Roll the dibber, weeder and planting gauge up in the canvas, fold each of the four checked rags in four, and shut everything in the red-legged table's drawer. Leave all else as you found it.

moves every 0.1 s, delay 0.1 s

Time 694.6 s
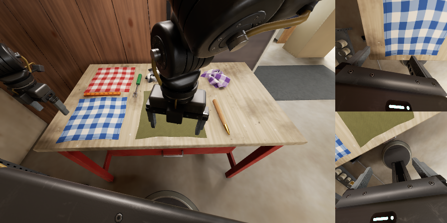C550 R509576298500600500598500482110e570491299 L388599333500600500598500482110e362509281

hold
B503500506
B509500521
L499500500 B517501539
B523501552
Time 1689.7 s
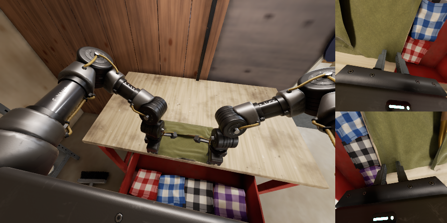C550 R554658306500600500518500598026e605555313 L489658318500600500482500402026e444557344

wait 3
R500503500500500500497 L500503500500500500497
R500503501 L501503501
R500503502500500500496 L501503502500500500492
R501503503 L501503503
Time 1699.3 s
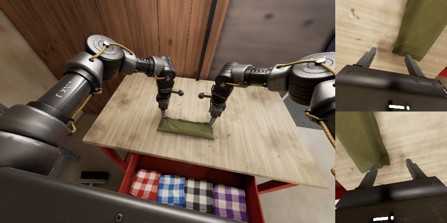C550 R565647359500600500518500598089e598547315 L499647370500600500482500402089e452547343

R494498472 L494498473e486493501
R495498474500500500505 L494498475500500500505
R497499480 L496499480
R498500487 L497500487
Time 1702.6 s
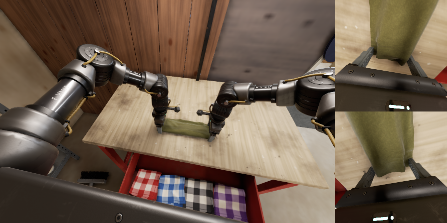C550 R563659343500600501518499598092e604555313 L495659355500600501482501402091e445555344

R500502495 L499502496
R499502495 L499502496
L499502497498500500500
hold
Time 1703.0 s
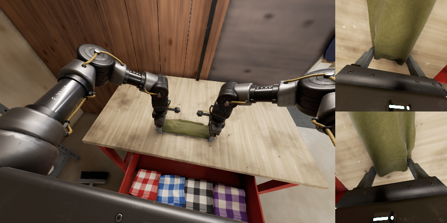C550 R563659342500600501518499598086e605555313 L495659354500600501482501402085e445555344

hold
R500502499498500500494 L499502499499500500494
hold
L500502499
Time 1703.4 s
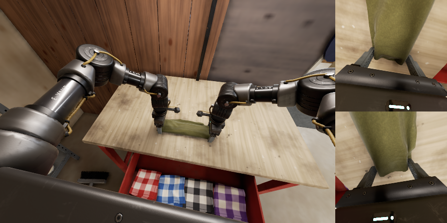C550 R563658342500600501519499598080e604555313 L495659354500600501482501402079e445555344

hold
R500503499499500501494 L500502499499500500493
hold
R499503499
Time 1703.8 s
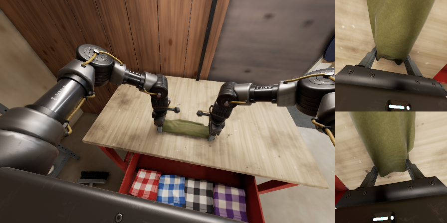C550 R563658342500600501519499598074e605555313 L495659354500600501482501402073e445555344

R499503499499500500497 L500502499
hold
hold
hold
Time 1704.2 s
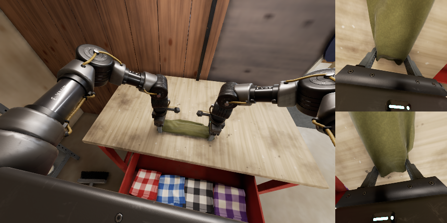C550 R562659342500600501519499598072e605555313 L495659354500600501482501402073e445555344

R500502499499499500496 L500502499499500501494
hold
R499502499
hold
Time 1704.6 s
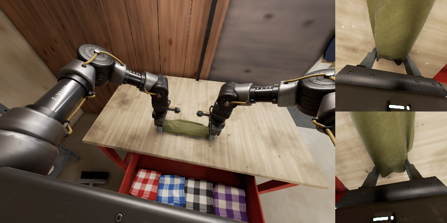C550 R562659341500600501518499598068e605555313 L495659354500600501482501402067e445555344

L500502498
hold
R500502499499500500493 L500502499499500500494
L500502499
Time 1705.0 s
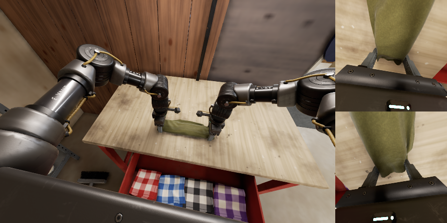C550 R562659341500600501518499598068e605555313 L495659354500600501482501402061e445555344

hold
hold
hold
hold
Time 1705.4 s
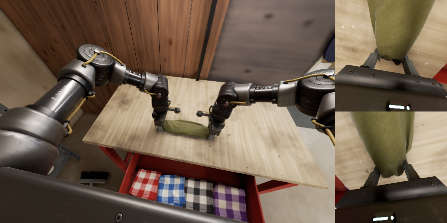C550 R562658341500600501518499598061e605555313 L495659354500600501482501402061e445555344

R499503499499500500494 L500502499499500500494
hold
hold
hold
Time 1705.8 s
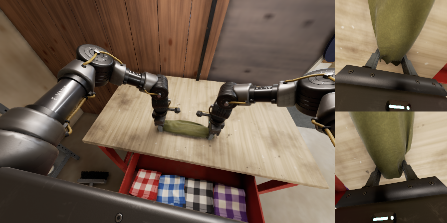C550 R562659341500600501518499598055e604555313 L495659354500600501482501402055e445555344

R499502499498500501494 L501502499499500500494
hold
R500503500499500500500
Re497498501
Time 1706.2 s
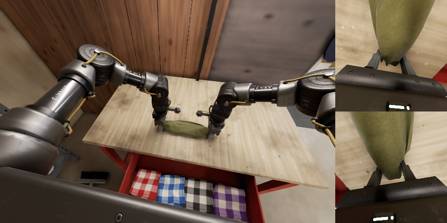C550 R562658341500600500518500598049e604555313 L495659354500600501482501402049e445555344

hold
hold
hold
R500503499499500500494 L500502499499500500494
hold
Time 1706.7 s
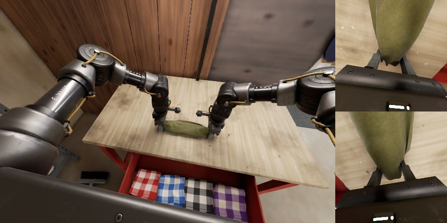C550 R562658341500600501518499598049e604554313 L495658354500600501482501402049e445555344

hold
L500502500
R499502499499500500494 L500502500499500500493
hold
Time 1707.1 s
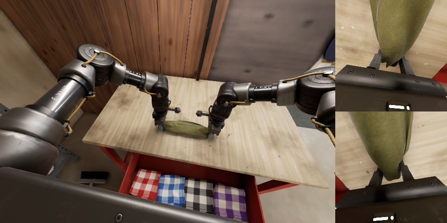C550 R562658341500600501519499598038e604554313 L495658354500600500482500402037e445555344

L500502499
hold
R500503500499500501493 L501502499499500501494
hold
hold
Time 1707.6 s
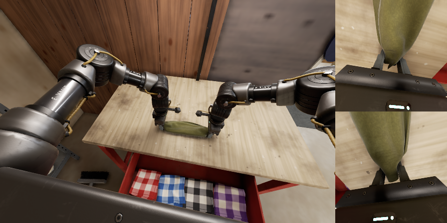C550 R562658341500600500519500598031e604554313 L496658354500600500482500402031e446555344

hold
R499503499499500500495 L500502500500501500494
hold
L500502499
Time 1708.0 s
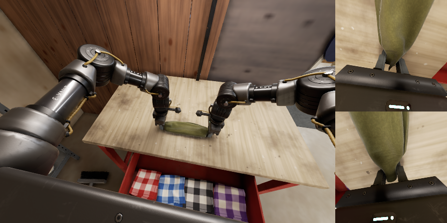C550 R561658341500600500519500598026e604554313 L496658354500600500482500402025e446555344

hold
R499503500499499500493 L501502499499500500494
Le503499500
hold
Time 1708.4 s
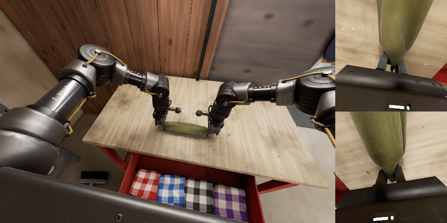C550 R561658342500600500518500598019e603554314 L496658354500600500482500402019e446554344

hold
hold
R499503499500500500494 L500502500500500500494
L501502500
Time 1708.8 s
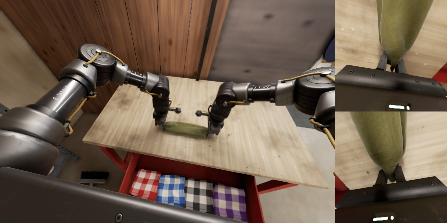C550 R561659342500600500518500598014e603554314 L496659354500600500482500402014e447554344

hold
L500502499499500500500
R500503499499500500493 L500502499499500500493
R499503499499500500493 L501502499499500500493
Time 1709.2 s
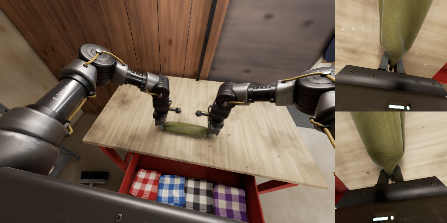C550 R561659342500600501518499598007e603554314 L496659354500600500482500402005e447554344

hold
hold
hold
hold
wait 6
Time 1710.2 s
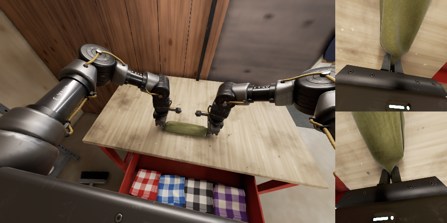C550 R561659342500600500518500598007e603554314 L496659353500600500482500402005e447554344

hold
hold
hold
hold
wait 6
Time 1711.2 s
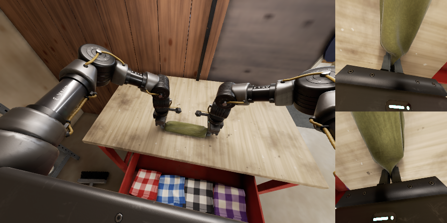C550 R561659342500600500518500598006e603554314 L496659353500600500482500402005e447554344

hold
hold
hold
hold
hold
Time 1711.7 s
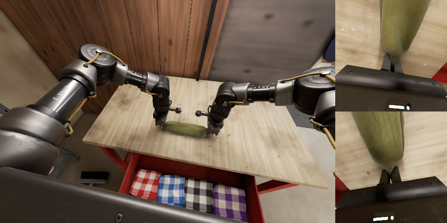C550 R561659342500600500518500598006e603554314 L496659353500600500482500402005e447554344

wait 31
R500502499 L500502500
R500501499 L500501500
R500499500 L500499500
R500496500 L500496500
R500494500 L500494500
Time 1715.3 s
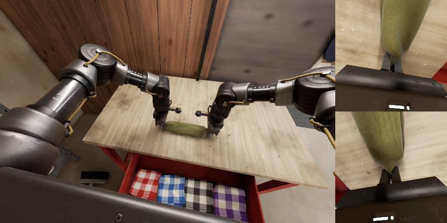C550 R561658341500600500518500598006e603554313 L496658353500600499482499402005e447554343

R500492500500500500490 L500492499
R500492500 L500492499
R500492500 L500492500
R500492500 L500492500
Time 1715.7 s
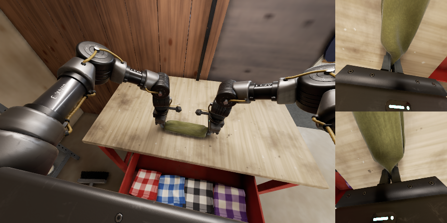C550 R561655341500600500518500598005e603552313 L496655353500600499482499402005e446552344

R500491500 L500492500
R500492499 L500492500
R500494499 L499493500
R500496500
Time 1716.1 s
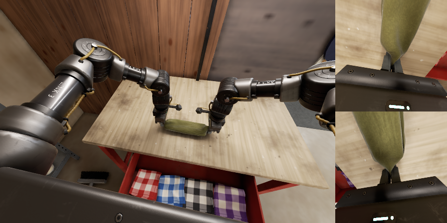C550 R561652341500600500518500598005e604550313 L496652353500600499482499402005e445550344

R500497500 L500498500
L500498500
hold
hold
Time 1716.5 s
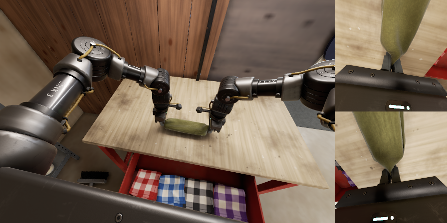C550 R561651341500600500518500598005e604550313 L496651353500600499482499402005e445549343

hold
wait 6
B496500500
B484500500
B469500500
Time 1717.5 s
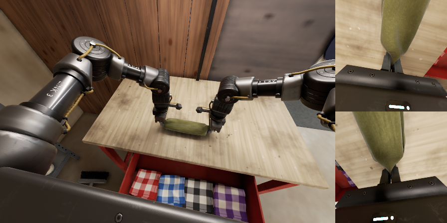C550 R561652341500600499518501598005e603549310 L496652353500600499482499402005e445549341

B456500500
B448500499
B446500499
B450500499
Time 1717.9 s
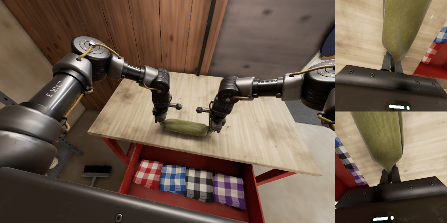C550 R561651340500600500518500598005e603549309 L496651352500600499482499402005e445549340

L500502502500500500500 B460500500
B474500500
hold
hold
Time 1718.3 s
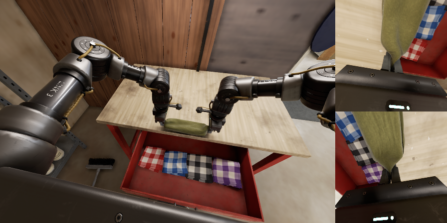C550 R561651341500600500518500598005e604550314 L496651353500600500482500402005e445550344

hold
L500500501
hold
hold
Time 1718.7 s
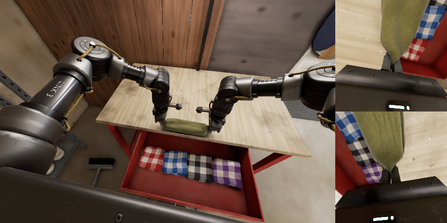C550 R561652341500600500518500598005e604550313 L496652353500600499482499402005e445549343

hold
hold
hold
hold
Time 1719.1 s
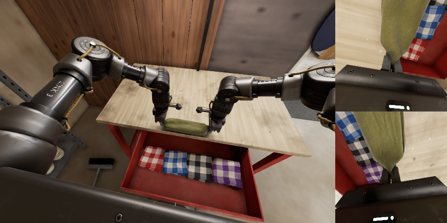C550 R561652341500600500518500598005e604550313 L496651353500600500482500402005e445549343

hold
hold
hold
hold
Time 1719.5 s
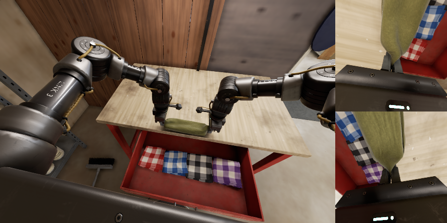C550 R561651341500600500518500598005e604550313 L496651353500600500482500402005e445549344

hold
hold
hold
hold
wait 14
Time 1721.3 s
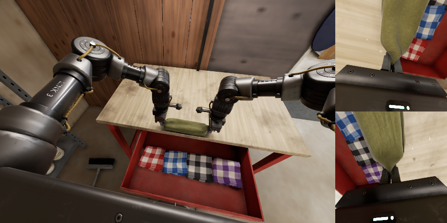C550 R561651341500600500518500598005e604550313 L496651353500600500482500402005e445549343

hold
hold
hold
hold
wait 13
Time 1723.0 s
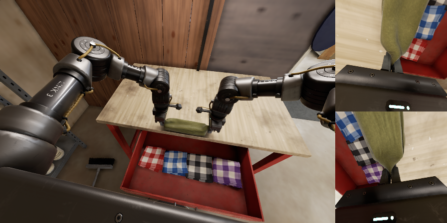C550 R561651341500600500518500598005e604550313 L496651353500600500482500402005e445549343

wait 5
R499499497 L499499497
R499499494 L499499494
R498499489 L498499489
R497500484 L497500483
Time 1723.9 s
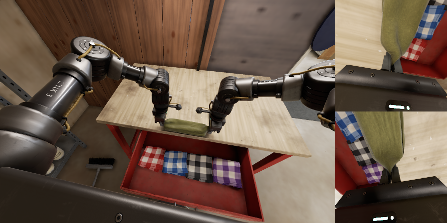C550 R560651340500600500518500598005e605550313 L496651352500600500482500402005e444549343

R496500479 L496500478
R496500476 L495500476
R495500475 L495500475
R495501475 L495502475
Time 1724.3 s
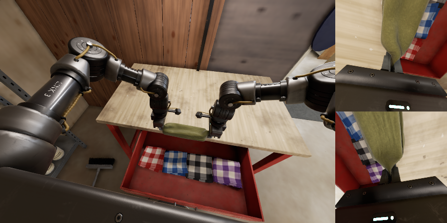C550 R559652331500600500518500598005e607550312 L494652343500600500482500402005e442550344

R495503475499500501500 L495504475499500500500
R496506475e502503500 L495506474e501505500
R496509474498500500500e500505500 L496508474498500501500e503507500
R495510475498500500500 L496510475498500501500e502508500
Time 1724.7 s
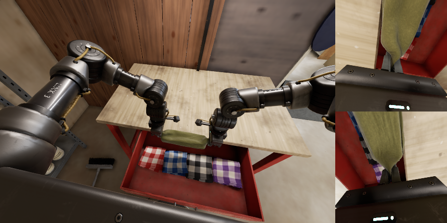C550 R557653321500600499518501598005e608552311 L492653332500600499482499402005e442553344

R495511475497500500500 L495511475498500500500e500510500
R495511475497500501500 L495511475498500500500
R495512475497500501500 L495513475497500501500
R496512476498500501500 L496513476497500501500
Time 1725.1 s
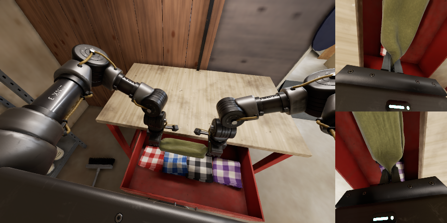C550 R555657310499600495518505598005e607557311 L491657322499600496482496402005e443557343

R496514476497500501500 L496514476497500500500
R496515477497500501500 L496514477497500500500
R495516478497500500500 L495516477496500501500
R496516478497500500500 L495516478496500501500
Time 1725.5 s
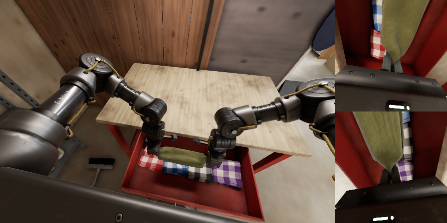C550 R553664301498600492518509598005e606564311 L489663313499600492482492402005e444564343

R496516477497500501500 L496516478497500501500
R496515477497500501500 L496516478497500500500
R496515478497500501500 L496515478497500500500
R496515478496500501500e495515497 L495515478497500501500e503516495
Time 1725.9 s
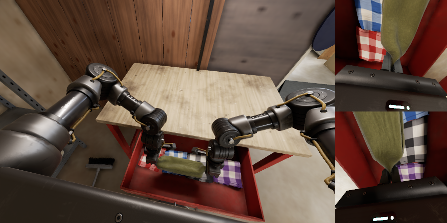C550 R551670292498599487518513598005e605572310 L487670304498599487482487402005e444572341

R496514479496500501500 L496514479497500501500e505515495
R497513481497500501500 L496513481497500500500e503514495
R497513481497500501500 L496513481496500500500
R497511482497500500500 L497511482496500501500
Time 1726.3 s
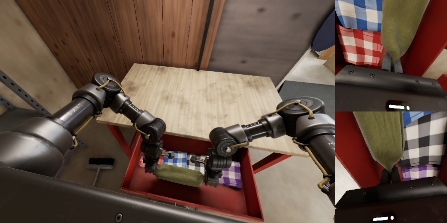C550 R550677283496598483518518597005e604579309 L485677295497598483482482403005e445579339

R497511482496500500500 L497511482497500501500
R497510483496500501500 L497511483497500500500
R497510485497500501500 L497511485497500500500
R498510486497500501500 L497510486497500501500
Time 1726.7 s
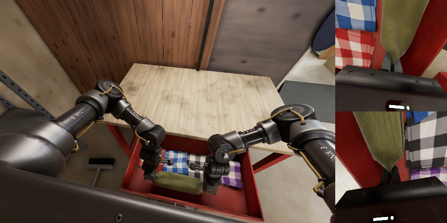C550 R549682276496597478518523596005e603585307 L484682288496597478483478404005e445585337

R498510489 L498509489497500501500
R499510491498500500500 L498509491
R499508494498500500500 L498509494498500500500
R499507495498500501500 L499507495498500500500
